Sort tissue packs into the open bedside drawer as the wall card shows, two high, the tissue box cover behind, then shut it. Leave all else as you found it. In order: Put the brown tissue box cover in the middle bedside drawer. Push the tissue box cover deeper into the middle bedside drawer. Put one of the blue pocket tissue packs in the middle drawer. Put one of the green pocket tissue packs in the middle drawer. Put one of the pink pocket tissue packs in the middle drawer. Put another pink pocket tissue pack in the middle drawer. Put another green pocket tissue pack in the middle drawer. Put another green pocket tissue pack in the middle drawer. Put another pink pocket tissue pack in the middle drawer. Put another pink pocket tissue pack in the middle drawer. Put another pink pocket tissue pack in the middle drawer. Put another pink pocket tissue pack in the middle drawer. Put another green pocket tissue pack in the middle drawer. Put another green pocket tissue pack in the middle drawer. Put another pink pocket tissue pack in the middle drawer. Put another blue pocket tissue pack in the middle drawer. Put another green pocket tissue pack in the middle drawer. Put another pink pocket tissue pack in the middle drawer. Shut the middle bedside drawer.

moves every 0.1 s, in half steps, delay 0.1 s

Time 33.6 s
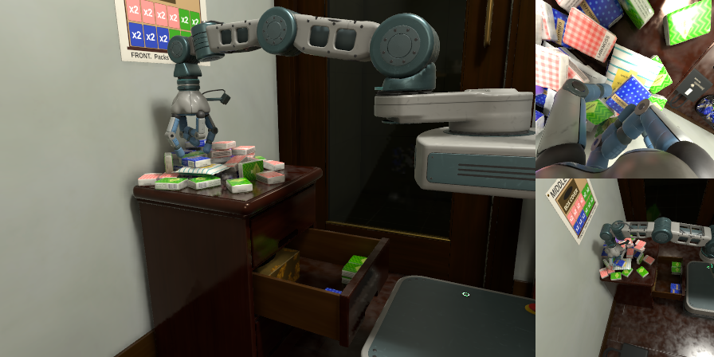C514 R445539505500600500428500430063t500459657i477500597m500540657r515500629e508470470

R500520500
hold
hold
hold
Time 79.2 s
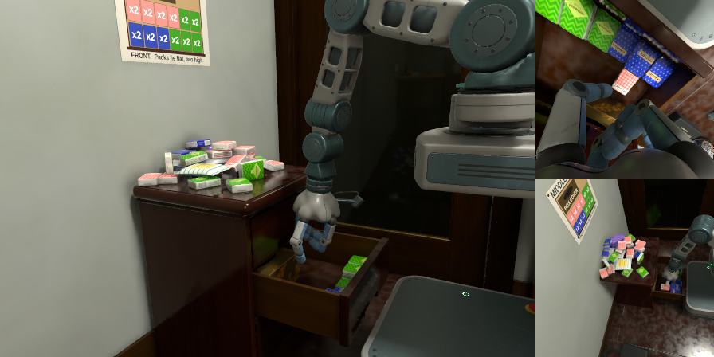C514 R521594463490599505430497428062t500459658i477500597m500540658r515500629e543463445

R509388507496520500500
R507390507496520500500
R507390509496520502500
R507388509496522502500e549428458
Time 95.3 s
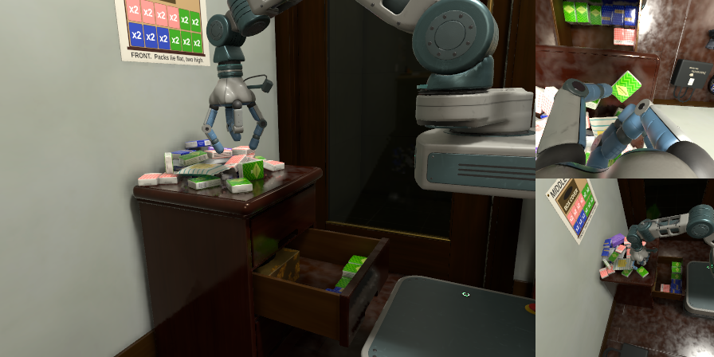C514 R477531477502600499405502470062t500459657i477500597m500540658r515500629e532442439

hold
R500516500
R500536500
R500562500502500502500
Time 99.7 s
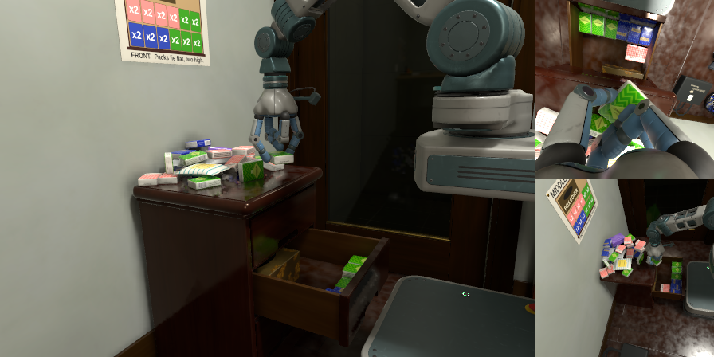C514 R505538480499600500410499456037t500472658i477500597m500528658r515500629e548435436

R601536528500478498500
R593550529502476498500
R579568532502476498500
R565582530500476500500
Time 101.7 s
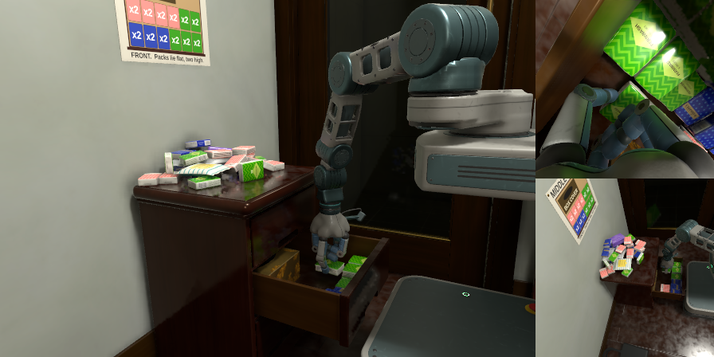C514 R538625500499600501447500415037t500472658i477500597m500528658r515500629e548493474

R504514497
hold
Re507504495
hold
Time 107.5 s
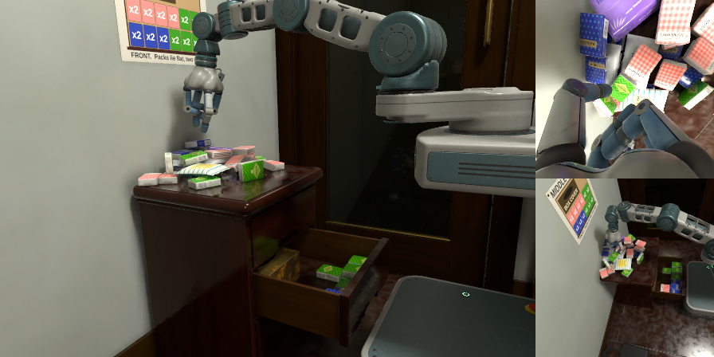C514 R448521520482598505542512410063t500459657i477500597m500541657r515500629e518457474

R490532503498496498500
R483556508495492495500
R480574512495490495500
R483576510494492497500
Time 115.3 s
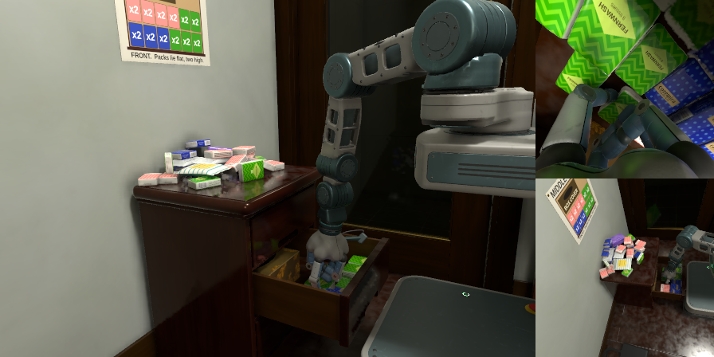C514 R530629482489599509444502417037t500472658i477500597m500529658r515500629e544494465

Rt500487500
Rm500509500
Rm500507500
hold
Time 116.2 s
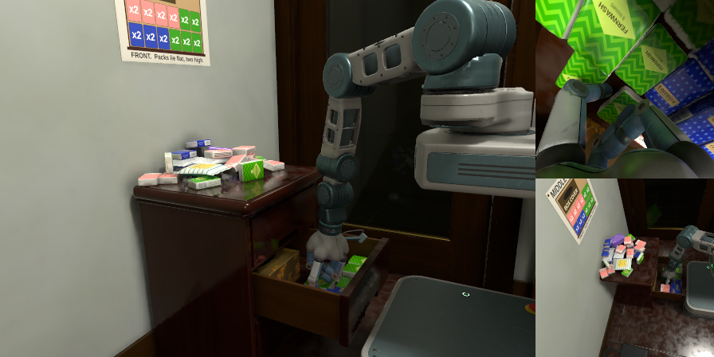C514 R530629482489599509444502417062t500460658i477500597m500541658r515500629e544494465

R494494503510498485500
R491492505513498475500
R489490507516496470500
R489490509517496472500
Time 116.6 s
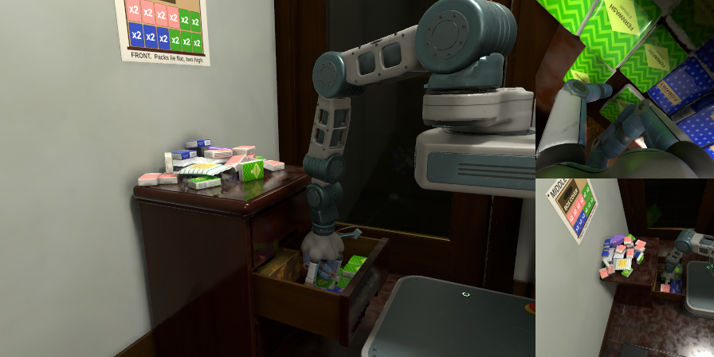C514 R529628483502599516446515417062t500459658i477500597m500541658r515500629e538493460

R495492511515498478500
R507496523508500487500
R522498537503500494500
R528498548
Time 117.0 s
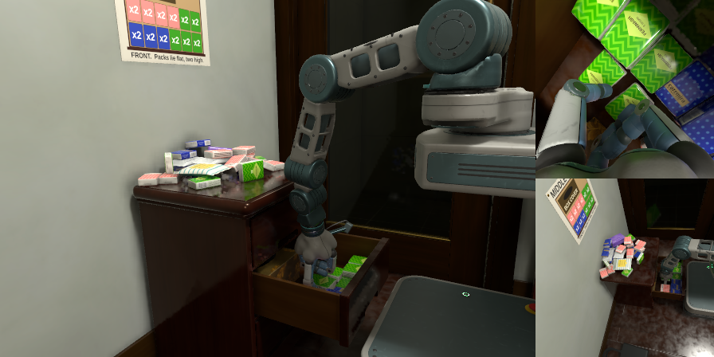C514 R530627487514596524450528418063t500459658i477500597m500541658r515500629e530495453

R530500550e524504535
R530500552
R530500550
R523500541
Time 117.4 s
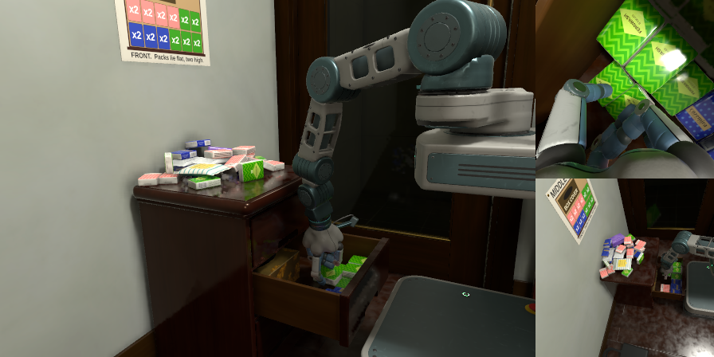C514 R536626498515596524451528418063t500459658i477500597m500541658r515500629e535496461

R517500528
R508500515
R503500506
hold
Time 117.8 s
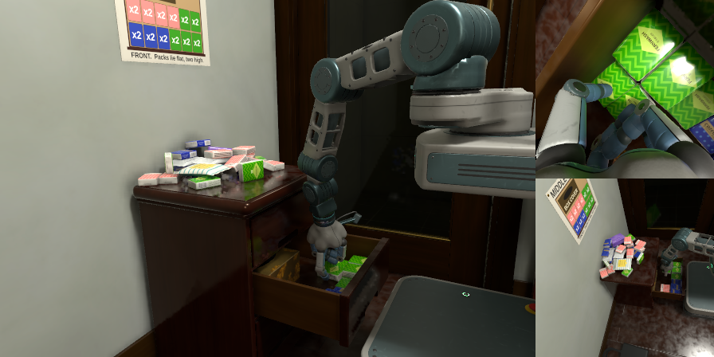C514 R539627503515596524451528418063t500459658i477500597m500541658r515500629e538496466

hold
hold
R500486498496500502500
R498466496491498505500
R503440494491494507500
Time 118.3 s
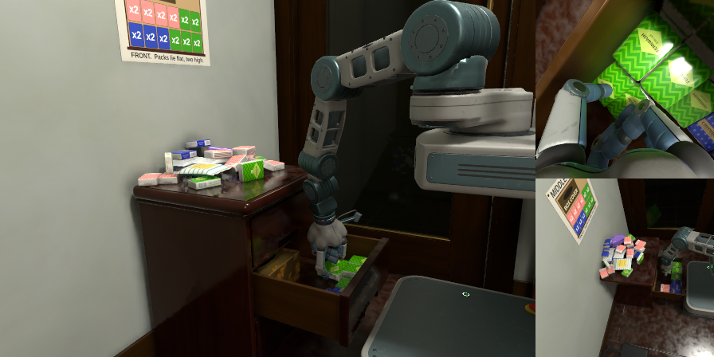C514 R539624503514596523451526417063t500459658i477500597m500541658r515500629e538495467

R509420491491490505500
R515404490492486503500
R517394490494482501500e537400476
R515390490496478502500e540398467
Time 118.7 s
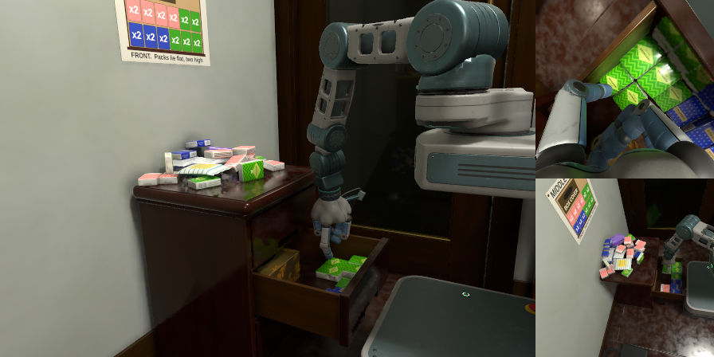C514 R541607501509598518457520412063t500459658i477500597m500541658r515500629e543478467

R513388490496478500500e537400462
R507388491496478500500e533406462
R503386492496478500500e534408454
R501386494496480500500
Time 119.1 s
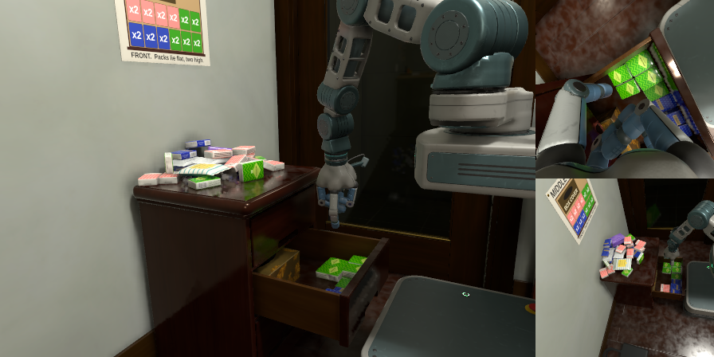C514 R543583499505598518472518406063t500459658i477500597m500541658r515500629e551457459

R501386494496480500500
R499386494496478500500
R498388496496478500500
R494388497496478500500
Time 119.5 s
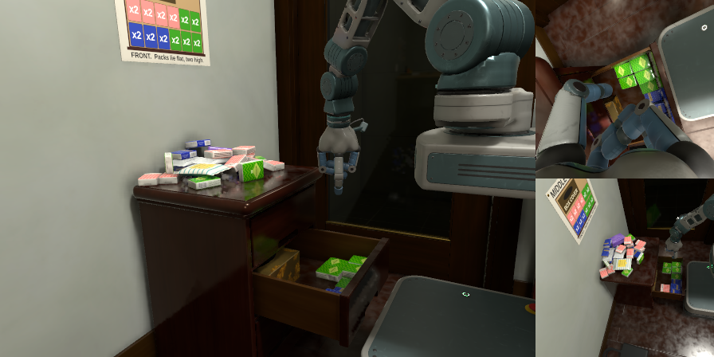C514 R543559497502599517486517402063t500459658i477500597m500541658r515500629e558439448

R490388499496478502500
R477390505494476501500
R462396512494474499500e510478467
R441408521494472499500
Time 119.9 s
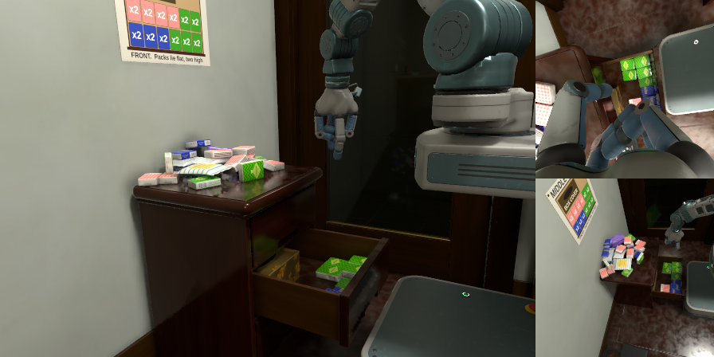C514 R540536497499599514503515401063t500459658i477500597m500541658r515500629e564428437

R424424529496470502500
R409448539496472502500
R400468542496474502500
R396484546496476502500
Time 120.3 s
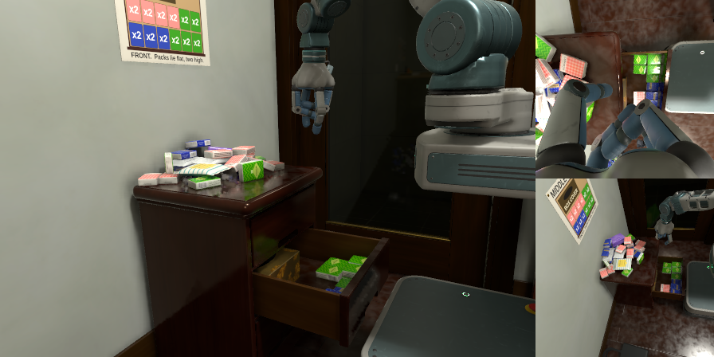C514 R523522504496599511523512403063t500459658i477500597m500541658r515500629e560427437

R396494548496476502500
R396498546498478502500
R396500546498480502500e438544559
R396500546498480502500e438548561
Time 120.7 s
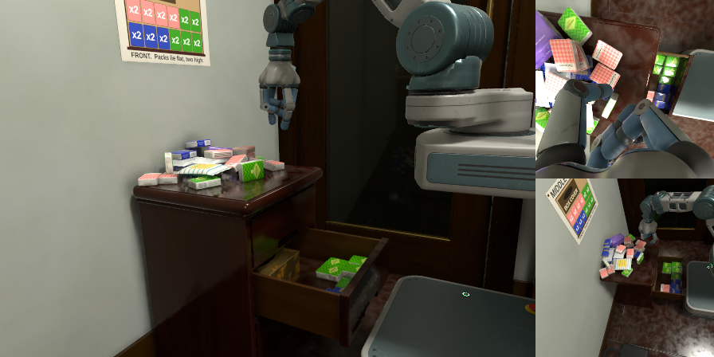C514 R501520513494600508539509408063t500459658i477500597m500541658r515500629e546434450

R396502548498478504500e440550567
R396502548498478504500
R396502546498480504500
R398502546498480504500
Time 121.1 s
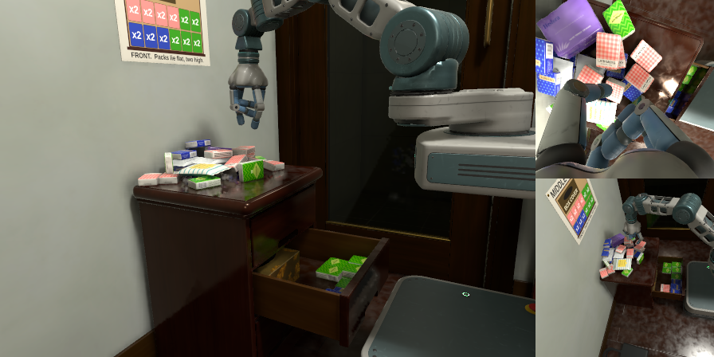C514 R479520523493600504552507415063t500459658i477500597m500541658r515500629e533444464

R406500543498480504500
R429500534500486504500
R453500523500492504500
R475498509
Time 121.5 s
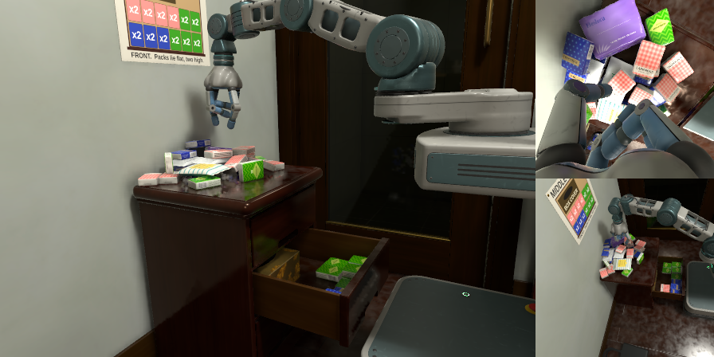C514 R462520531492600502562507422063t500459658i477500597m500541658r515500629e522455481

R493502505500498502500
R498500500
hold
hold
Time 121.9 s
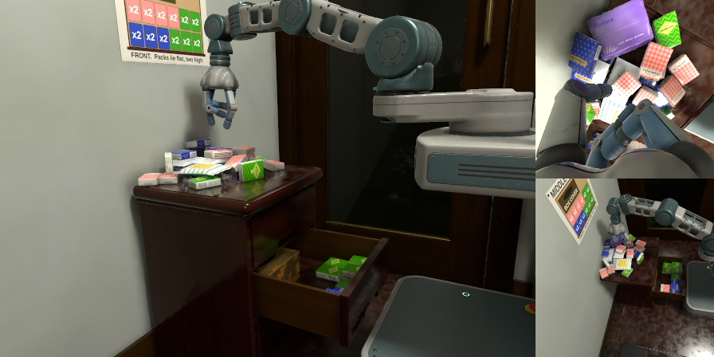C514 R460520531491600502563507423063t500459658i477500597m500541658r515500629e521457484

R500514502498500500500
R496532502496500500500
R493560505492500499500
R491576507488500499500
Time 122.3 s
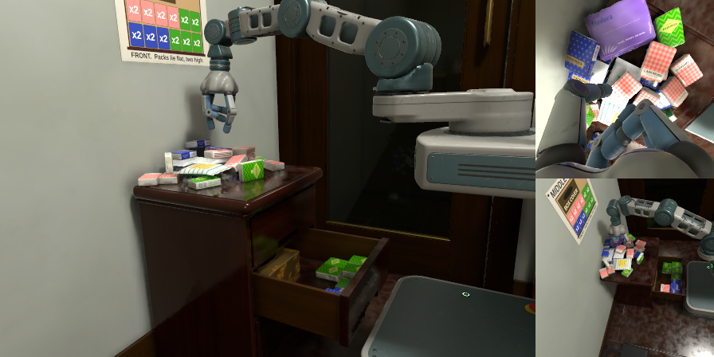C514 R460525532491600500563505423063t500459658i477500597m500541658r515500629e521458486

R493578507490500499500
R496566503
R495548495498500502500
R496536500
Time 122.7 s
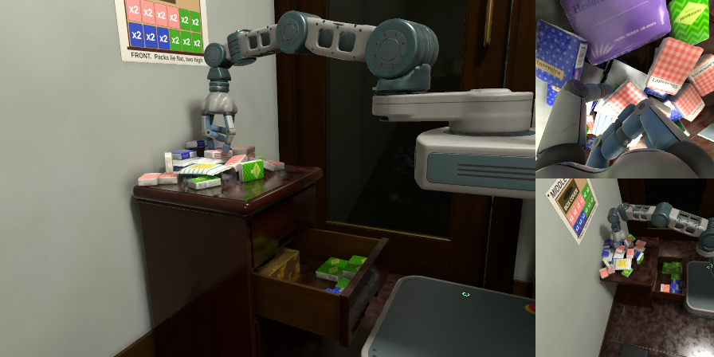C514 R458540532492600494563500423063t500459658i477500597m500541658r515500629e520467493

R500518502
R498506500
hold
hold
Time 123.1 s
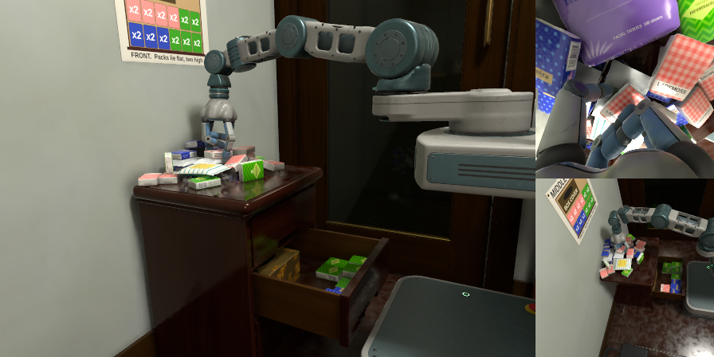C514 R458544532492599494563500423063t500459658i477500597m500541658r515500629e519469493

hold
Rt500514500m500491501
hold
Rm500490500
Rm500490499
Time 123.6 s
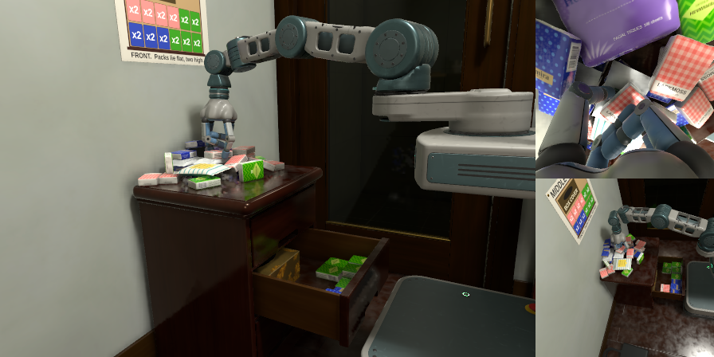C514 R458544532492599494563500423048t500469658i477500597m500536659r515500629e519469493

hold
hold
Rm500496499
hold
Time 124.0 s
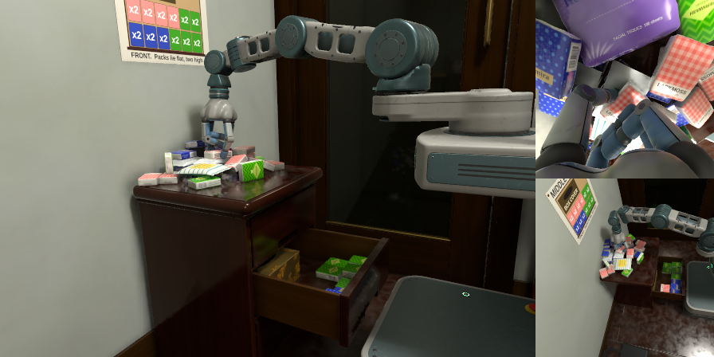C514 R458544532492599494563500423038t500472658i477500597m500529659r515500629e519469493

hold
R502484498
R504464498
R509440495
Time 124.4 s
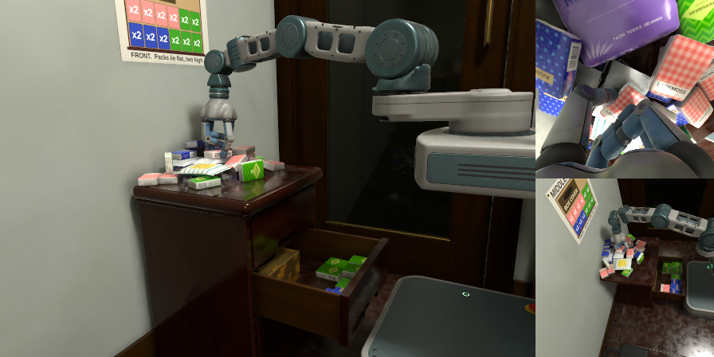C514 R458543532492599494563500422038t500472658i477500597m500529659r515500629e519468493

R515430492
R518438488
R517458490
R511480493
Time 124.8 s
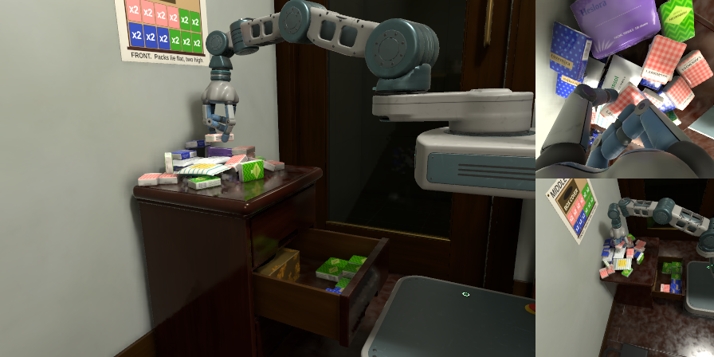C514 R460529531492599494563501422038t500472658i477500597m500529658r515500629e522459491

hold
hold
hold
hold
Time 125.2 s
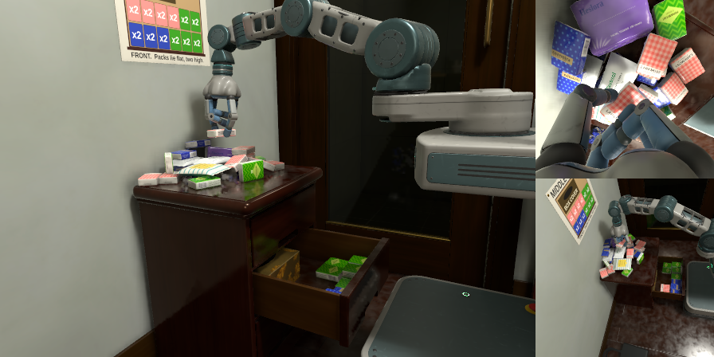C514 R462527530492599494563500423038t500472658i477500597m500529658r515500629e523457490

hold
R513498492500504500500
R529498479500508500500
R553498460500514498500e523466422
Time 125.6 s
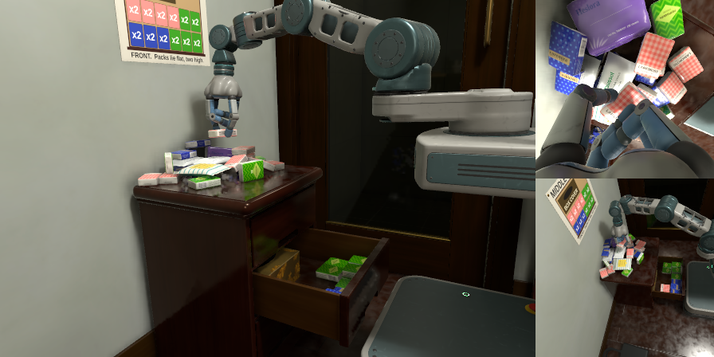C514 R464527529492599494562500421038t500472658i477500597m500529658r515500629e523456489

R577500449502520498500
R592498439502524496500
R596498437502524496500
R596500437500524496500
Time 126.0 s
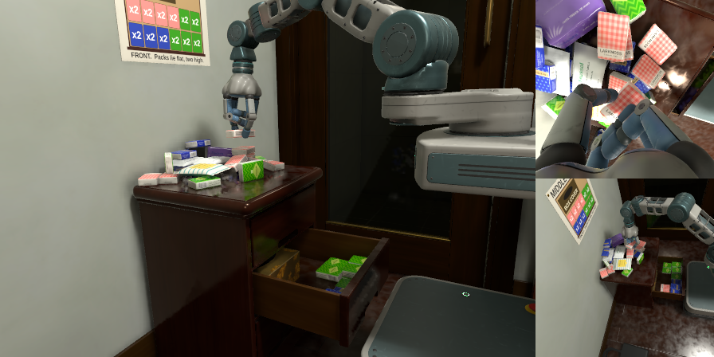C514 R480527518491600496550501413038t500472658i477500597m500529658r515500629e530446471

R596500435500526496500
R596500435500526496500
R594500435501526494500
R594502435501526494500
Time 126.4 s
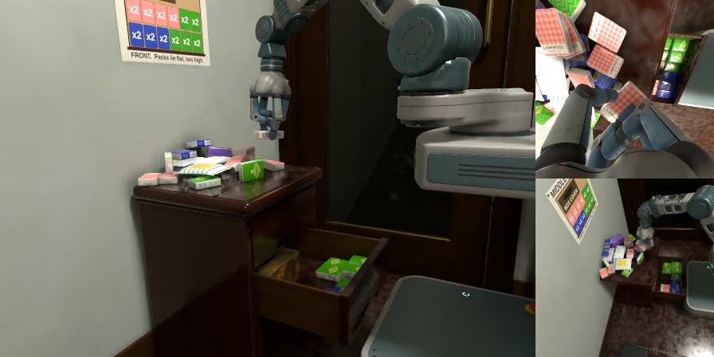C514 R500527504492600498533501406038t500472658i477500597m500529658r515500629e543435454

R594508437500526496500
R592522439500530496500
R586538442500532496500e544486453
R575560447500534496500e532500472
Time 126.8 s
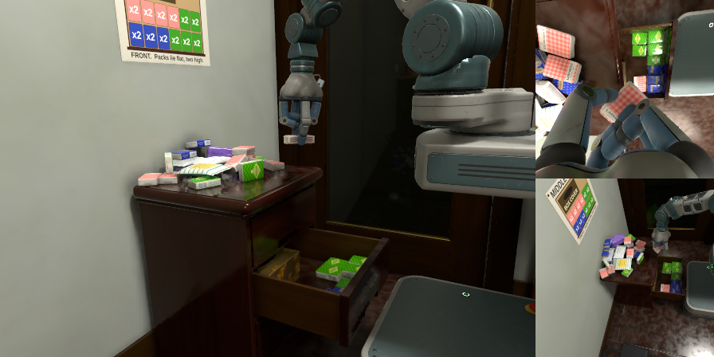C514 R519530491493600501513501401038t500472658i477500597m500529658r515500629e555427441

R562578455500534496500
R544596469500534496500
R527604479500532496500
R512610487500530496500
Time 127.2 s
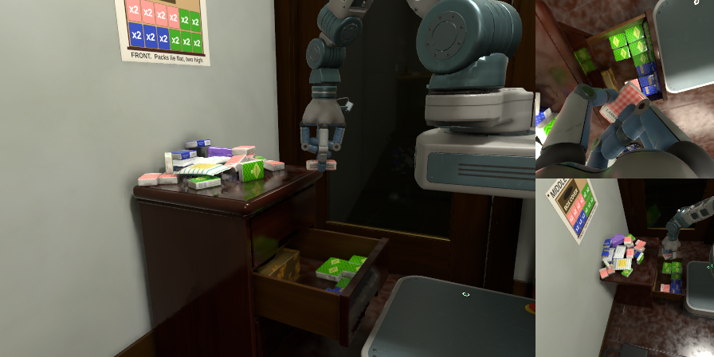C514 R531548483496600502488501401038t500472658i477500597m500529658r515500629e558428439

R501612494502526496500
R496612500502524498500e462570550
R494612501502526498500
R494612501502526498500
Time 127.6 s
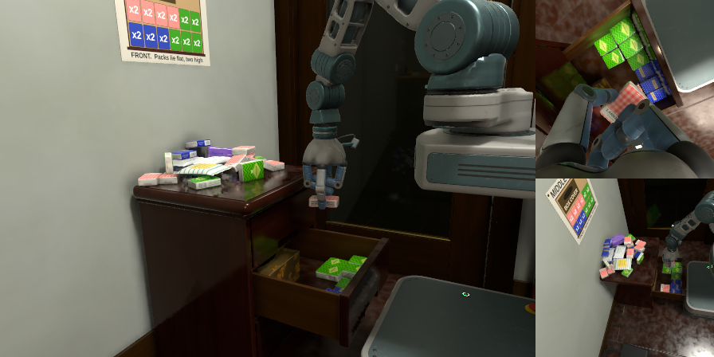C514 R531572482499600503469502405038t500472658i477500597m500529658r515500629e550441450

R492612501504524500500
R492610501504522500500
R492608503502520500500
R489604505502514500500
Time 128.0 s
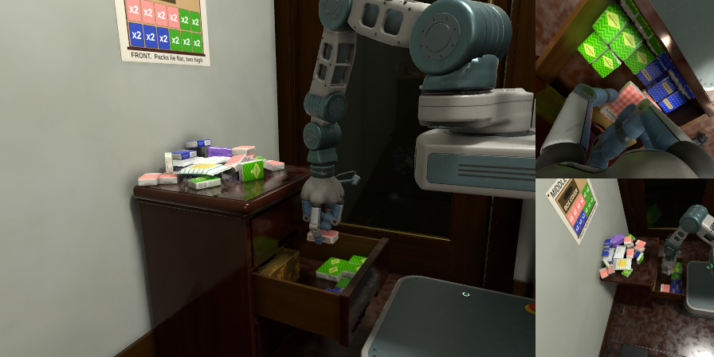C514 R530596482501600504453504412038t500472658i477500597m500529658r515500629e542459460

R487596507502506500500
R487590508502502500500
R489584507
R491572505
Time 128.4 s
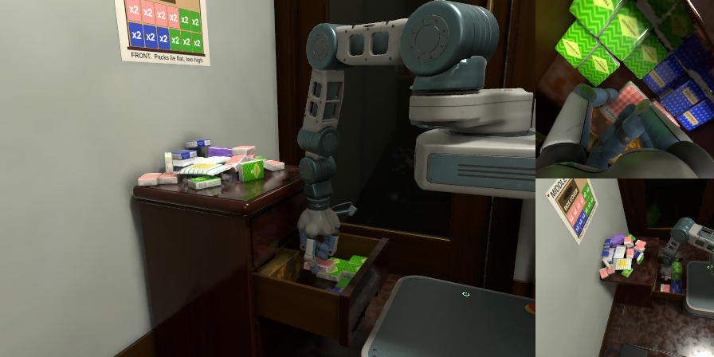C514 R528616483502600504448504415038t500472658i477500597m500529658r515500629e536478466

R496560502
R502544498
R507530495
R504516497
